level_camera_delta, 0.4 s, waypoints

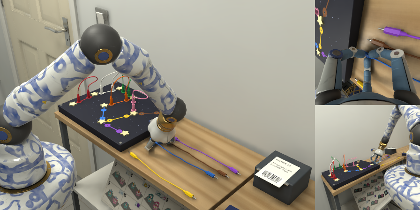R -26 781 1111, -24 81 53, 35 58 -74, 10, tips 0 -15 133, 11 6 133, -11 5 133. Base. Camera 788, -1 50 87, 100 2 0

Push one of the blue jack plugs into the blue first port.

R500502500500500500490t500503498i495498497m505498497 B500500500
